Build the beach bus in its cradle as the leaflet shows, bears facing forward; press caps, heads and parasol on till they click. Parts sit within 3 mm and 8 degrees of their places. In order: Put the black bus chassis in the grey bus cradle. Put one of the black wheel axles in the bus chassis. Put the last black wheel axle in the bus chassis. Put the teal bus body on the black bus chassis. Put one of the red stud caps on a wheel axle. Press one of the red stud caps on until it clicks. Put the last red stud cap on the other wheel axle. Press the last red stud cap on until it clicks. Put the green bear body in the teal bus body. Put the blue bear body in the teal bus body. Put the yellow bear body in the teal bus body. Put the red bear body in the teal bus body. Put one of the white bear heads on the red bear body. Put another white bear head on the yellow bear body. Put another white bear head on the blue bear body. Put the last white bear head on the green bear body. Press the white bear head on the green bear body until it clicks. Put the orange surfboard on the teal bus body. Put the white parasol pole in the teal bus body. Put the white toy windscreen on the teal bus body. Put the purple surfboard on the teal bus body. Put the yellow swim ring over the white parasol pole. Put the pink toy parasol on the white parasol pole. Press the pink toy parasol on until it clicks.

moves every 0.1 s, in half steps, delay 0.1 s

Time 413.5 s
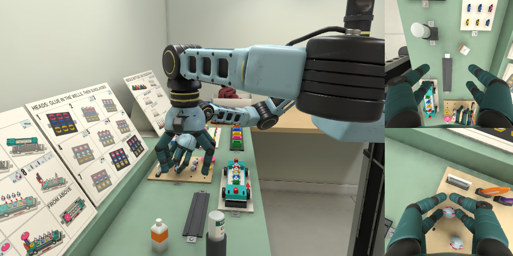C516 R483600480454588490480500598004t519489628i519509628m481519631r481481631e572567525 L495562392500600500401500516069t519543631i519457631m481457631r481543631e542509332

R530454500500540500500m500497500e485478516
R532450499500544500500r500503500e481476511
R533452499500546500500i500503501m500496500e477476508
R538456499500548500500m500495499r500505499e476476504
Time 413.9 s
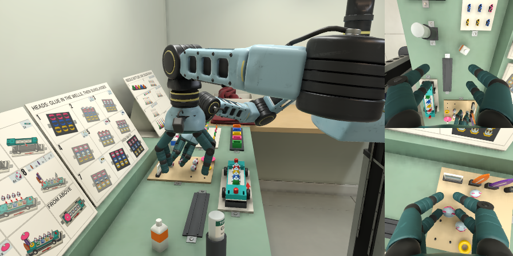C516 R487593480453588501503500600017t519483631i519516631m481520632r481480632e569563528 L495562392500600500401500516069t519543631i519457631m481457631r481543631e542509332

R540460498500546500500e478476504
R544466499499546498500m500494499r500506499e479478501
R547472500499546498500e478478499
R549480500499548498500m500493498r500506499e480482497
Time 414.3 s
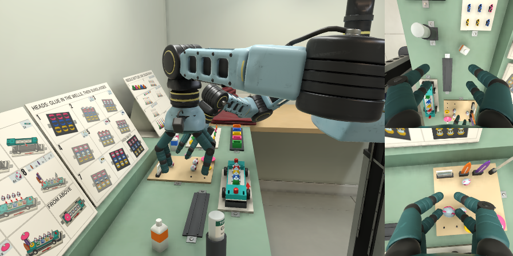C516 R494586480454588513529501596018t519483631i519517631m481519632r481480632e566559529 L495562392500600500401500516069t519543631i519457631m481457631r481543631e542509332

R551486499500548500500r500507498e482484496
R555490499502546499500e483486495
R557494499501546497500m500493498r500508498e485486495
R559498498499546498500m500492498e480478499
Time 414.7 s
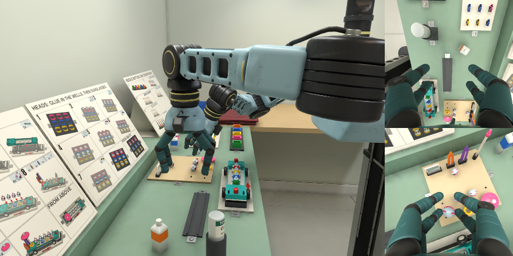C516 R502584480459588525554501584018t519483631i519517631m481519632r481481632e564557528 L495562392500600500401500516069t519543631i519457631m481457631r481543631e542509332

R561500497499546498500m500492497r500509497e470450511
R561500499499546498500e460426519
R560500502501548497500m500491497e457414517
R561500504501548497500m500491497r500509497e461418510
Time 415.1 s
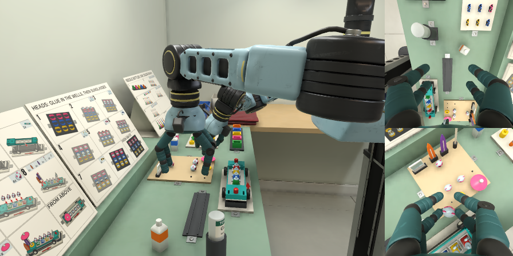C516 R513584480468588535576501565018t519483631i519517631m481519632r481481632e558547531 L495562392500600500401500516069t519543631i519457631m481457631r481543631e542509332

R561498504501548497500m500490497r500510497e467426501
R560498502499548498500e473438497
R558500501499548498500m500490496r500510496e476446494
R554502502499548498500m500489496e482460492
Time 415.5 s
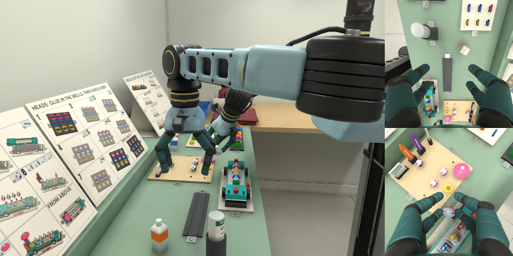C516 R522584480477588542589501545018t519483631i519517631m481519632r481481632e554536531 L495562392500600500401500516069t519543631i519457631m481457631r481543631e542509332

R549502501499548498500r500511496e485470488
R547506500499544496500m500489496e489476493
R545508501499540498500m500488496e494488494
R539512501499532498500r500512496e496494495
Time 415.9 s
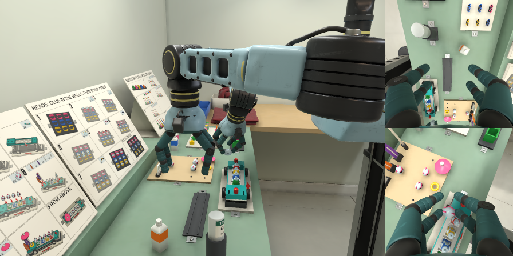C516 R530585480490588546598501520018t519483631i519517631m481519631r481481631e552532530 L495562392500600500401500516069t519543631i519457631m481457631r481543631e542509332

R530514502499524498500e499498496
R520512501499514498500e498494501
Rm500487496r500513496e499500498
hold
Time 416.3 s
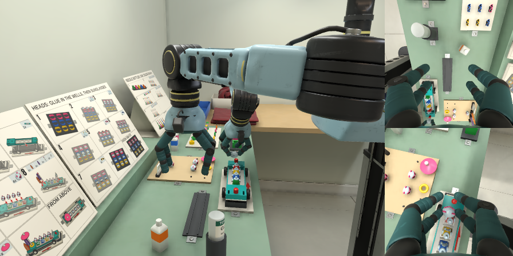C516 R535587481496588547600501507018t519483631i519517631m481519631r481481631e551532529 L495562392500600500401500516069t519543631i519457631m481457631r481543631e542509332

Rm500487495r500513495
Rm500486495
Rr500514495
R503498490500502500500e492490490
R505498473e483482476
